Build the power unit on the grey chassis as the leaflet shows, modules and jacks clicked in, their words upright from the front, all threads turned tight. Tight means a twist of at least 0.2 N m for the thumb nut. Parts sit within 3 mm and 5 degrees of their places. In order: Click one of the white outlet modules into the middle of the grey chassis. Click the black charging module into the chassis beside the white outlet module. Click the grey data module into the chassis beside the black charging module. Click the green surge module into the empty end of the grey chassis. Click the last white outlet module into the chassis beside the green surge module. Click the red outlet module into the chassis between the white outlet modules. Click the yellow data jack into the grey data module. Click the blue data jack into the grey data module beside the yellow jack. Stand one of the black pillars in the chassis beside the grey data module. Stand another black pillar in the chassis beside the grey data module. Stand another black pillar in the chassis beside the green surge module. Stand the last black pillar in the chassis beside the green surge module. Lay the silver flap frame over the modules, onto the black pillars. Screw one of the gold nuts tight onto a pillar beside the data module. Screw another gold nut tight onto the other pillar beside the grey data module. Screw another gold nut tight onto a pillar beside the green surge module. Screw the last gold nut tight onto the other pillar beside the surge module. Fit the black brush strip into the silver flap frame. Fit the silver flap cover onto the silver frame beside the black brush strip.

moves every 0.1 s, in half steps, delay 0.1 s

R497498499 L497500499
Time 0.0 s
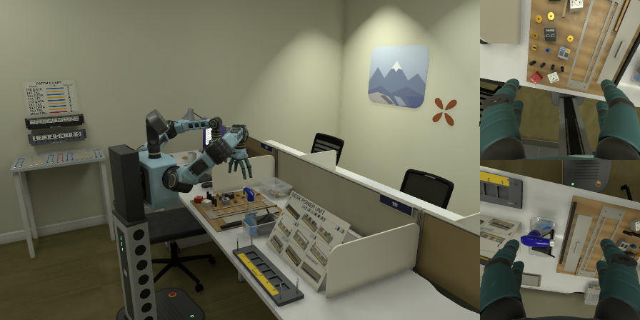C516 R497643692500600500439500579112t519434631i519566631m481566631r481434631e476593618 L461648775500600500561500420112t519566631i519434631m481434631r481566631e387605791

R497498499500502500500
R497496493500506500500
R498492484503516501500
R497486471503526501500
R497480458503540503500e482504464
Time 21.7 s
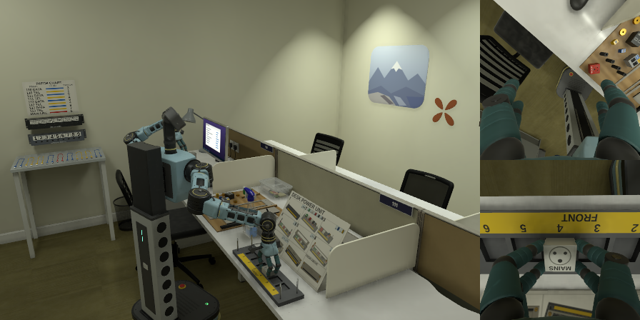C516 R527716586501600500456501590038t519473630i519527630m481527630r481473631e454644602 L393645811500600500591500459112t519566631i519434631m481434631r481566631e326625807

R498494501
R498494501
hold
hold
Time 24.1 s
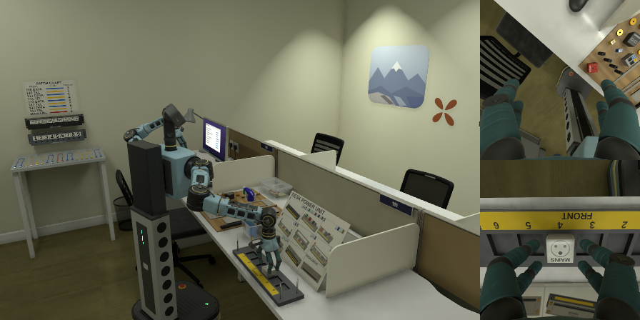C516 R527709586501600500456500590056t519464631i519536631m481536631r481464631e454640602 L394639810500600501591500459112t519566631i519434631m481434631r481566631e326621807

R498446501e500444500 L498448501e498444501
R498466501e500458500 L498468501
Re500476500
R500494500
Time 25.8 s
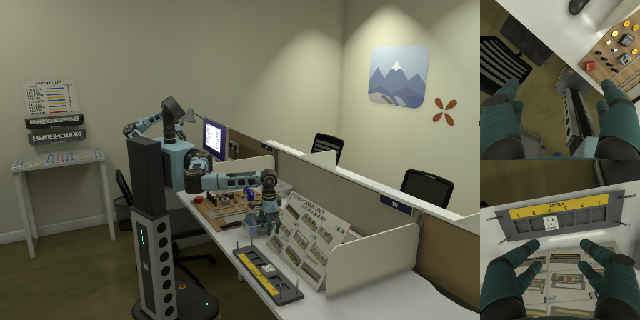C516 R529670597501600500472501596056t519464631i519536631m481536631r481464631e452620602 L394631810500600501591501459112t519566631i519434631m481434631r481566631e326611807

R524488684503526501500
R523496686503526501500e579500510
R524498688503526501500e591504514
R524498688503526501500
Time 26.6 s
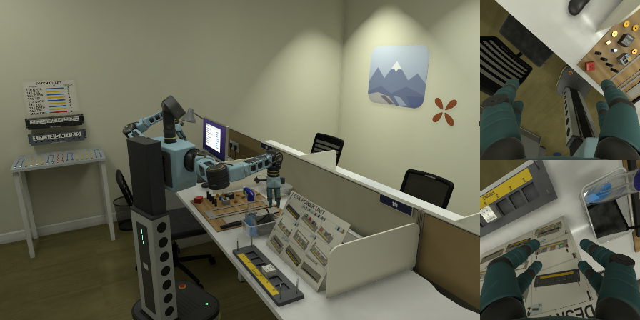C516 R537666653500600499499501600056t519464631i519536631m481536631r481464631e477618607 L394631810500600501591501459112t519566631i519434631m481434631r481566631e326611807

R511500689504526499500
R500500689504526499500
R481500688502526499500
R460498685502526499500
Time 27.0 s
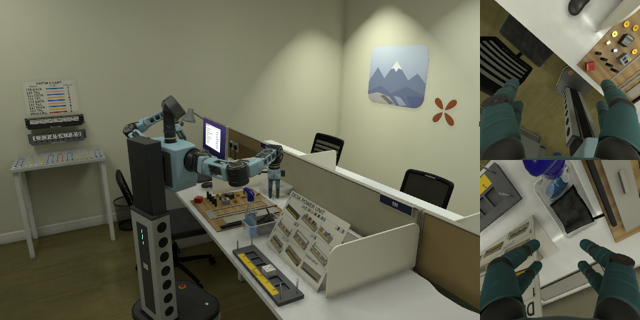C516 R540666682501600499513501599056t519464631i519536631m481536631r481464631e498619619 L394631811500600501591501459112t519566631i519434631m481434631r481566631e326611807

R438498678503526501500
R421498672504526499500
R407500665504526499500
R399500661502526499500e552512641
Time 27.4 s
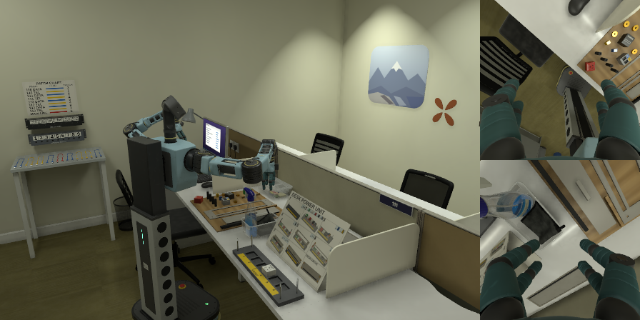C516 R534666710500600499526501596056t519464631i519536631m481536631r481464631e512623638 L394631811500600501591501459112t519566631i519434631m481434631r481566631e326611807

R396498658503526501500e541506649
R396498658503526501500
R396498658503524501500
R396498658502524499500
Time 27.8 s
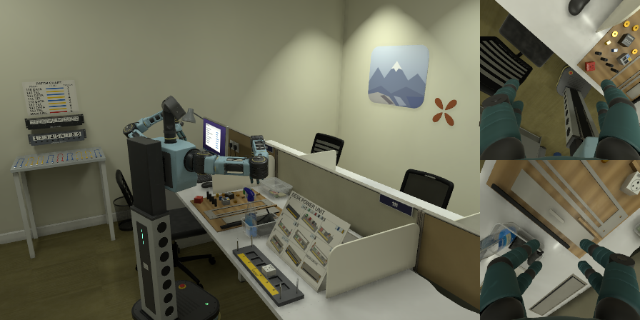C516 R519666735500600499539501592056t519464631i519536631m481536631r481464631e520625660 L394631811500600501591501459112t519566631i519434631m481434631r481566631e326611807

R394498657502526499500
R394500657502526499500e465494670
R394500657504526499500e448490666
R395500656504526499500e432486662
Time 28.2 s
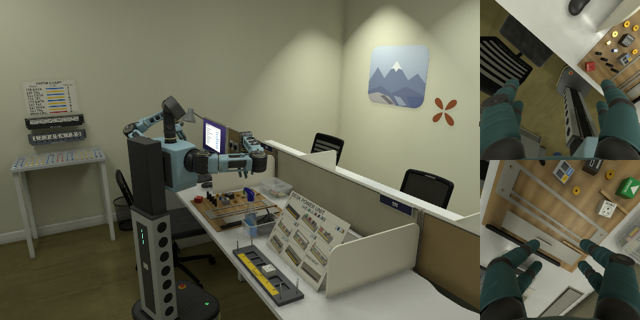C516 R503666759500600498551502586056t519464631i519536631m481536631r481464631e519625686 L394631811500600501591501459112t519566631i519434631m481434631r481566631e326612807

R397508656504526499500
R398520653504526499500
R407556637504526499500
R421594617504526499500
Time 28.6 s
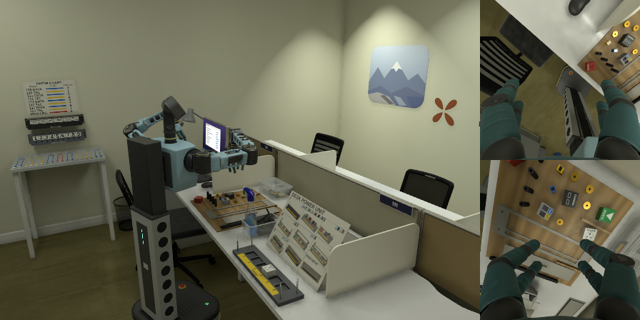C516 R488667784500600498563502578056t519464631i519536631m481536631r481464631e507623711 L394631811500600501591501459112t519566631i519434631m481434631r481566631e326612807

R445628579504526499500
R467648547506524498500e444562539
R485646521506520498500e465562516
R495634508506516498500e476556505
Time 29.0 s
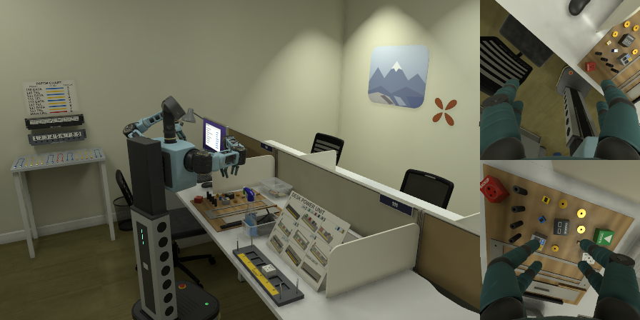C516 R478684799500600498573502568056t519464631i519536631m481536631r481464631e493630725 L393631811500600501591500459112t519566631i519434631m481434631r481566631e326611807

R498606501504512499500
R499582498
R499550498
hold
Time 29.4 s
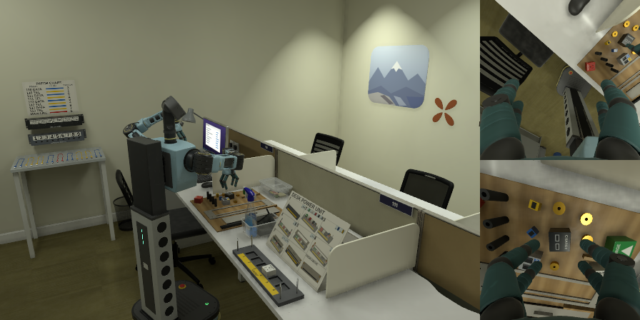C516 R477702801500600499578501563056t519464631i519536631m481536631r481464631e490638726 L394631811500600501591500459112t519566631i519434631m481434631r481566631e326612807

hold
hold
hold
hold
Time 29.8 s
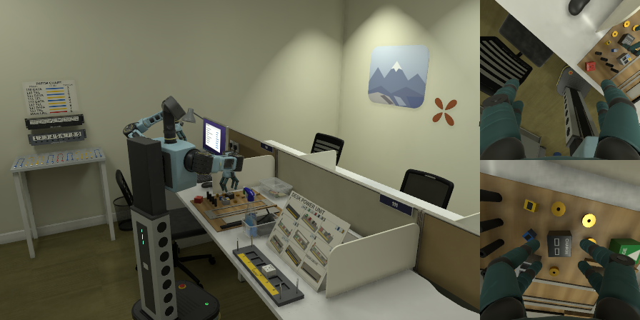C516 R477706801501600500578500562056t519464631i519536631m481536631r481464631e489639726 L394631811500600500591500459112t519566631i519434631m481434631r481566631e326612807

hold
hold
R500498496
R502498493
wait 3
R499500498
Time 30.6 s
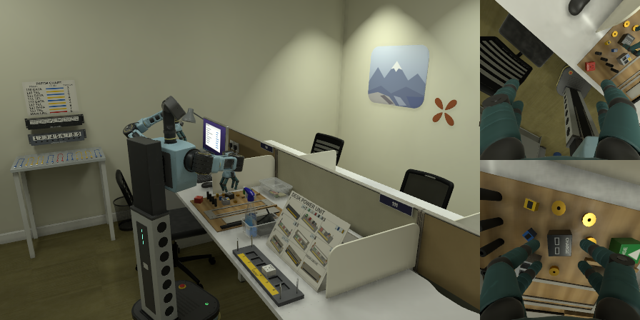C516 R477706800501600500578500562056t519464631i519536631m481536631r481464631e490639725 L394631811500600501591500459112t519566631i519434631m481434631r481566631e326612807

hold
R499502498
R501512497501500502500
R501526497
R500538496
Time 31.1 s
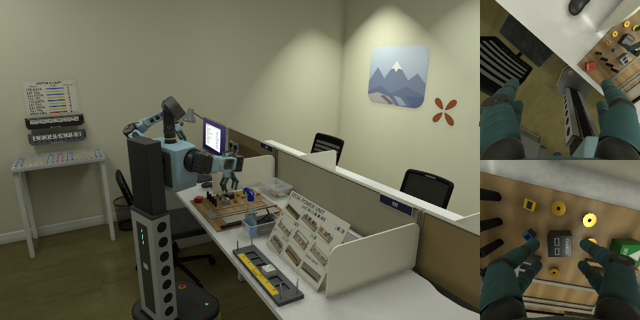C516 R477707800500600500578500562056t519464631i519536631m481536631r481464631e490640726 L394631811500600500591500459112t519566631i519434631m481434631r481566631e326612807

R499546496
R500542496
R501534497
R501520497502500499500
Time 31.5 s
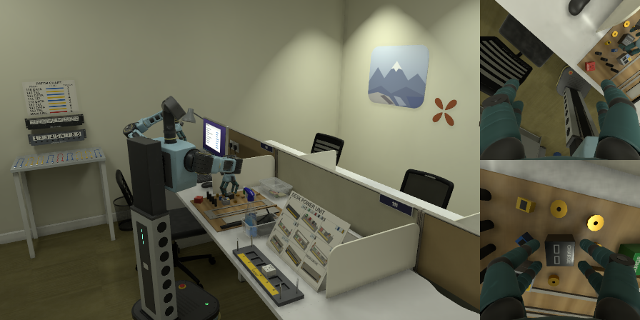C516 R477713800500600500578501562056t519464631i519536631m481536631r481464631e488643726 L394631811500600501591500459112t519566631i519434631m481434631r481566631e326612807

hold
hold
hold
hold
Rt500512500i500488500m500488500r500512500
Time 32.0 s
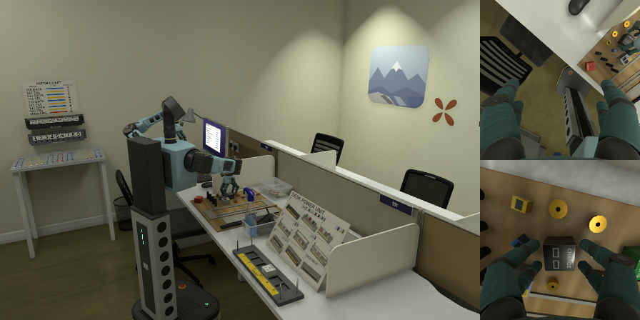C516 R477715800500600500578500562056t519464631i519536631m481536631r481464631e487644726 L394631811500600501591500459112t519566631i519434631m481434631r481566631e326612807

Rt500507499i500489499m500489499r500511499
Rt500503500i500496500m500496500r500504500
Rt500502500i500497500m500497500r500503500
Rt500515497i500480495m500480495r500521495
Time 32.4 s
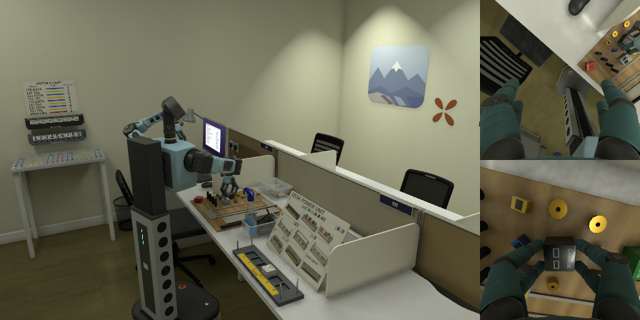C516 R477715800500600500578500562044t519470631i519529631m481529631r481470631e487644726 L394631811500600500591500459112t519566631i519434631m481434631r481566631e326612807

Rt500526491i500464485m500464485r500537485
Rt500530488i500456478m500457478r500544478
Ri500457477r500542478
hold
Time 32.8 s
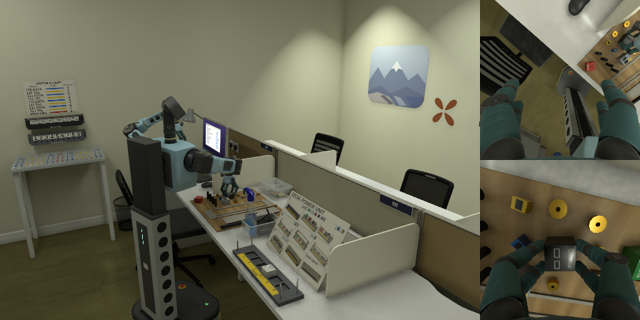C516 R477715800500600500578500562038t519474630i519528631m481528631r481473631e487644726 L394631811500600500591500459112t519566631i519434631m481434631r481566631e326612807

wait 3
R500476496
R500452496
R501414497
R501384497500502500500e525446499
R499354498e525432499
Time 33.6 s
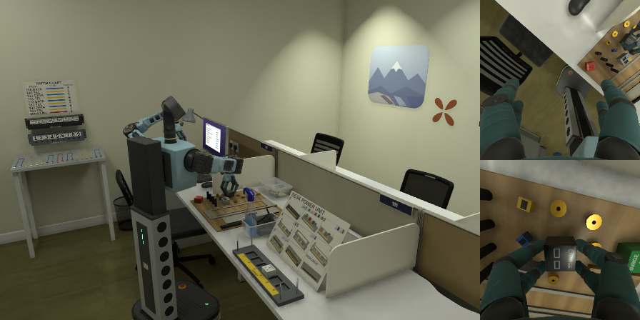C516 R477710800500600500578500562038t519474630i519528631m481528631r481473631e489642725 L394631811500600500591500459112t519566631i519434631m481434631r481566631e326612807

R499332496500504500500e522418502
R499320496
R500314496498504501500
R504312488
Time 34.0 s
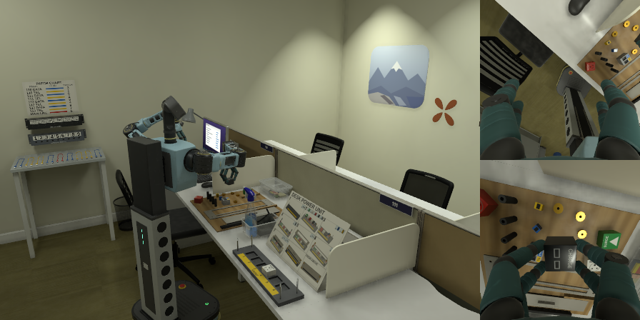C516 R477686800500600501579499561038t519474630i519528631m481528631r481473631e494631725 L394631811500600500591500459112t519566631i519434631m481434631r481566631e326612807

R508316477498504501500
R524332446e529424474
R541356413e556420440
R560398378498504501500e585426398
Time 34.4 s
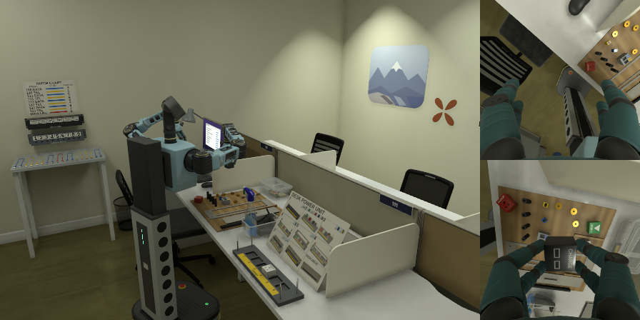C516 R479658798500600501580499560038t519474630i519528631m481528631r481473631e495618724 L393631811500600500591500459112t519566631i519434631m481434631r481566631e326612807

R574436353e596452373
R581468338e596490360
R582486331497504503500
R584494330496504501500
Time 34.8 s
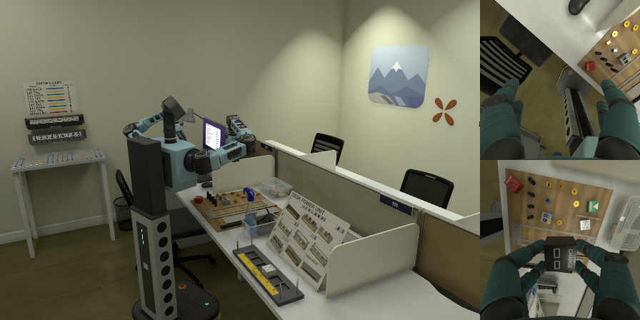C516 R489645778500600502581499558038t519474630i519528631m481528631r481473631e509610706 L394631811500600500591500459112t519566631i519434631m481434631r481566631e326612807

R585498327
R585500327496504501500
R585500327496504501500
R584500328
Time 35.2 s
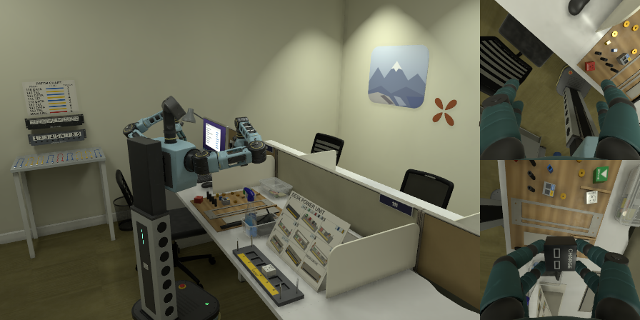C516 R501645753500600502582499557038t519474630i519528631m481528631r481473631e519614681 L394631811500600500591500459112t519566631i519434631m481434631r481566631e326612807

R584500328496504500500e487514333
R584500330497504499500
R584500330
R582500331498504501500
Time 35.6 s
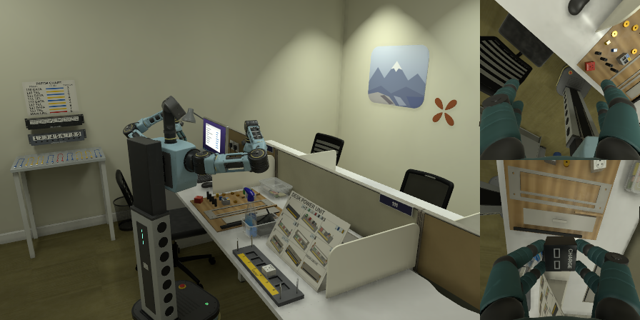C516 R514645727500600501583499555038t519474630i519528631m481528631r481473631e519617654 L394631811500600500591500459112t519566631i519434631m481434631r481566631e326612807

R582500331
R582500331496504501500
R584498328497504499500
R581498327497504499500
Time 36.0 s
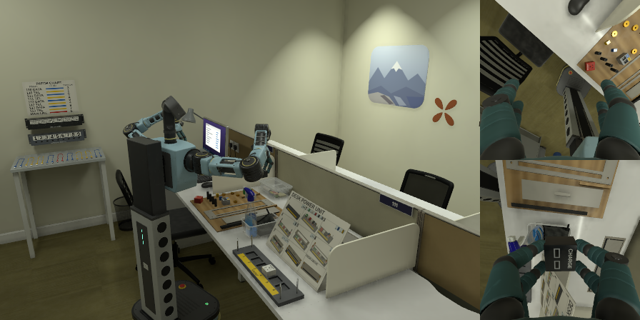C516 R527645701499600502584500554038t519474630i519528631m481528631r481473631e509619632 L394631811500600500591500459112t519566631i519434631m481434631r481566631e326612807

R576500325497504499500
R566500322497504499500
R552500319497504499500t500527489i500457477m500457477
R534500315497504499500e412480440
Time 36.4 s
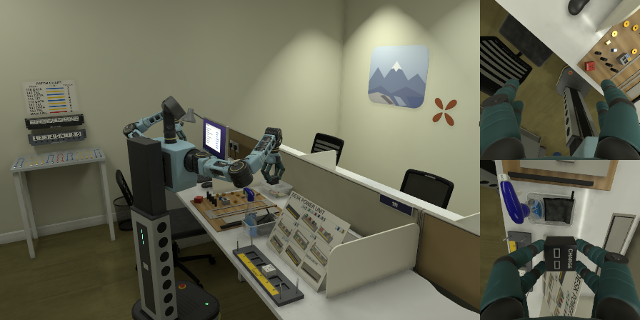C516 R539645675499600502585500552038t519474630i519528631m481528631r481473631e497620618 L394631811500600500591500459112t519566631i519434631m481434631r481566631e326612807

R517500311e398456441
R499498309497504499500e385430448
R486496310497504499500e383422459
R478492311e395434472
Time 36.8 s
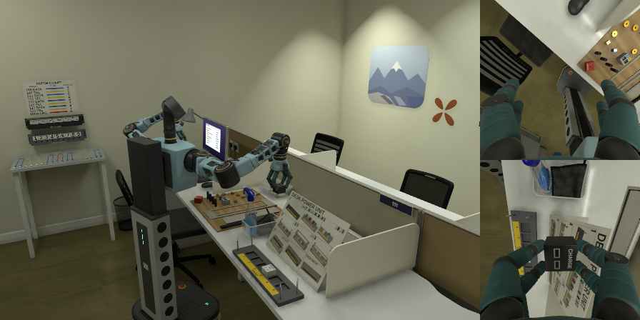C516 R543646646499600502586500551038t519474630i519528631m481527631r481473631e482616609 L394631810500600501591500459112t519566631i519434631m481434631r481566631e326612807

R474492313497504497500
R473494313
R472498311497504499500
R473504313497504499500
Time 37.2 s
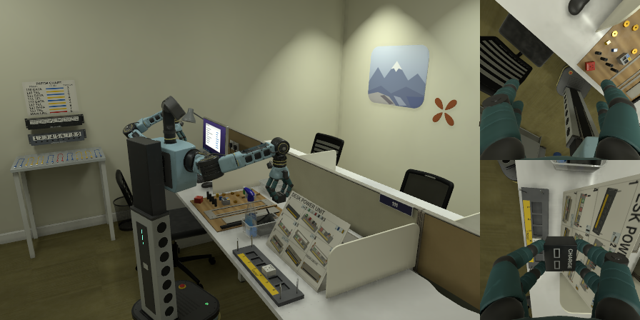C516 R540645618500600501587500549038t519474630i519528631m481527631r481473631e467608605 L394631811500600501591500459112t519566631i519434631m481434631r481566631e326612807

R471514316498504501500
R474542328497504499500
R475576347497504499500
R481618385496504500500
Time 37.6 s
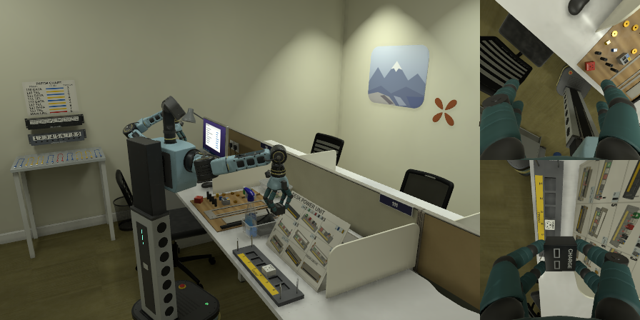C516 R536647590500600502588499548038t519474630i519528631m481527631r481473631e463608604 L394631810500600501591500459112t519566631i519434631m481434631r481566631e326612807

R487650421
R492670458496504501500
R495680482
R499680496498504501500
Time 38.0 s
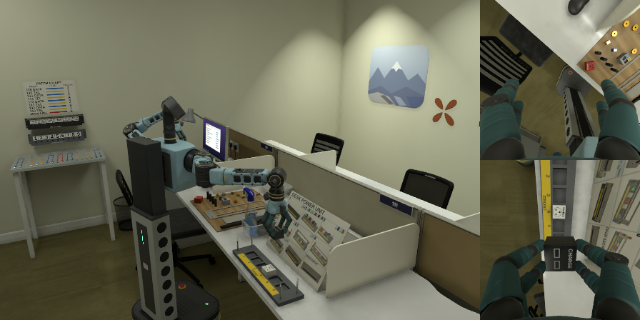C516 R534667574500600501589500546038t519474630i519528631m481527631r481473631e463615603 L394631810500600501591500459112t519566631i519434631m481434631r481566631e326612807

R498674501
R499656503
R499634503499502498500
R499604503
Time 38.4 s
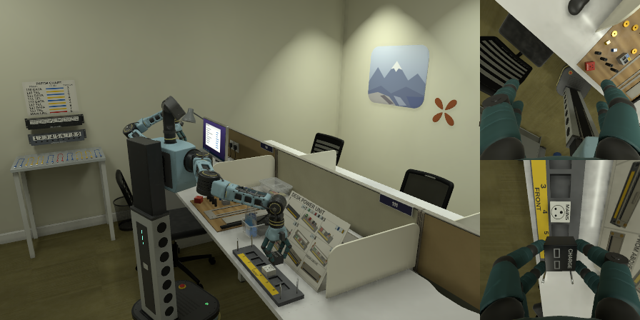C516 R533694573499600501590501544038t519474630i519528631m481527631r481473631e465625603 L394631810500600501591500459112t519566631i519434631m481434631r481566631e326612807

R499578503
R499548503
hold
hold
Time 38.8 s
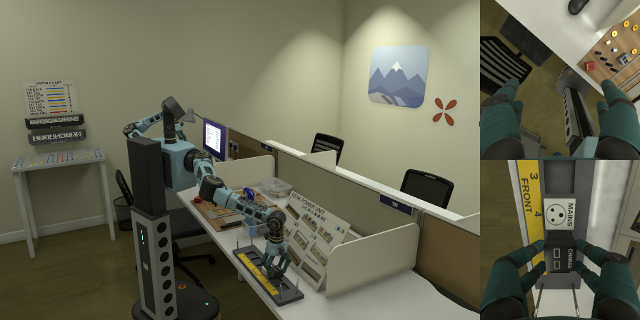C516 R533709574499600501590500544038t519474630i519528631m481527631r481473631e468630604 L394631810500600501591500459112t519566631i519434631m481434631r481566631e326612807

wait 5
R499498503
hold
hold
hold
R496504501499500498500
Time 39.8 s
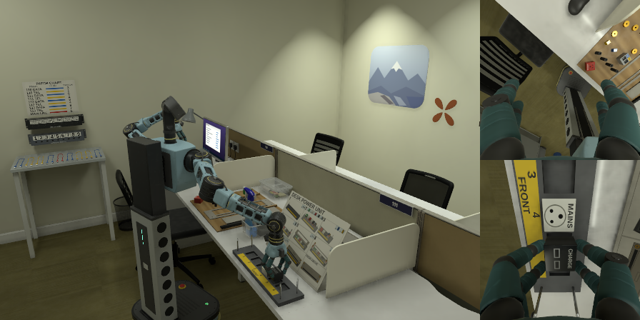C516 R533710574500600501590500544038t519474630i519528631m481527631r481473631e468631604 L394631810500600501591501459112t519566631i519434631m481434631r481566631e326612807

R496508501
R494510502497500497500
R494510502
R496512501
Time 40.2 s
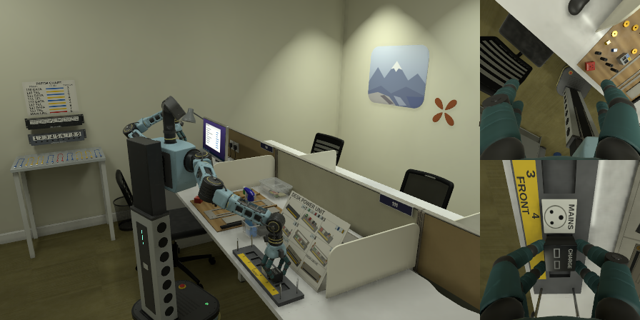C516 R533711574501600500590500544038t519474630i519528631m481527631r481473631e467631604 L394631810500600501591501459112t519566631i519434631m481434631r481566631e326612807

R496512501
R499512503
R501512502
R500512500
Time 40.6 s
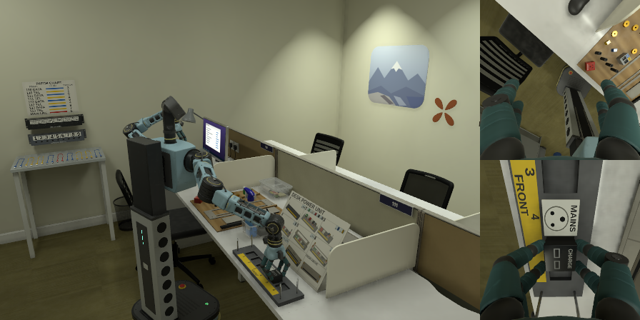C516 R533713574501600499590499544038t519474630i519528631m481528631r481473631e467632604 L394631810500600501591501459112t519566631i519434631m481434631r481566631e326612807

R498514501
R498516501
R498518501
R498520501
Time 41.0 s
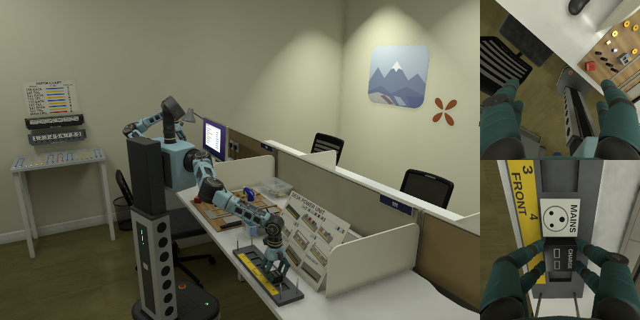C516 R533715574501600499590499544038t519474630i519528631m481527631r481473631e467632604 L393631811500600501591500459112t519566631i519434631m481434631r481566631e326612807

R498522501t500526490
R498522501
hold
R498504501t500528488i500458478m500458478
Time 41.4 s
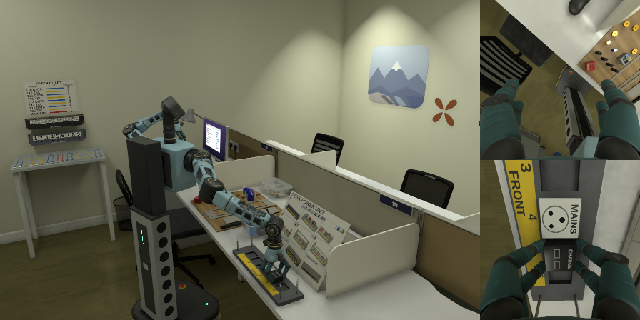C516 R533716574502600499590499544038t518474630i519528631m481527631r481473631e468633604 L393631811500600501591500459112t519566631i519434631m481434631r481566631e326612807

R498494501
R498492501
hold
hold
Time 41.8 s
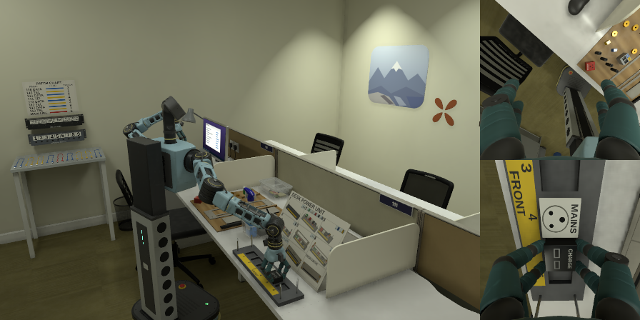C516 R533716574501600499590499544038t518474630i519528631m481527631r481473631e467633604 L394631810500600501591501459112t519566631i519434631m481434631r481566631e326612807

hold
hold
R498496501
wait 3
Rt500517495i500472490m500472490r500527490
Rt500503499i500495499m500495499r500505499
Rt500498500i500502500m500502500r500498500
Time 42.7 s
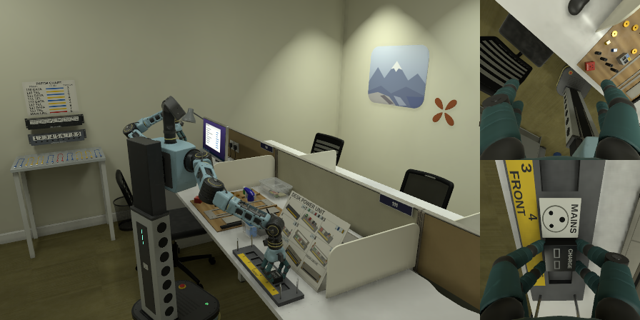C516 R533716574501600499590499544039t518473630i519528631m481528631r481473631e467633604 L394631810500600501591501459112t519566631i519434631m481434631r481566631e326612807

Rt500497500i500504500m500504500r500496500
Rt500494500i500506500m500506500r500494500
Rt500493501i500506500m500506500r500493500
Rt500495501i500504500m500504500r500495500
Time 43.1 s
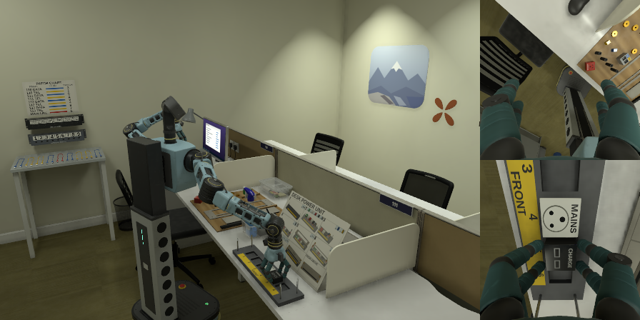C516 R533715574501600499590499544048t518468630i519533631m481533631r481468631e467633604 L394631810500600501591501459112t519566631i519434631m481434631r481566631e326612807

R498500501i500501500r500498500
hold
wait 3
R499476503t500499500i500501500m500501500r500499500
R500450506
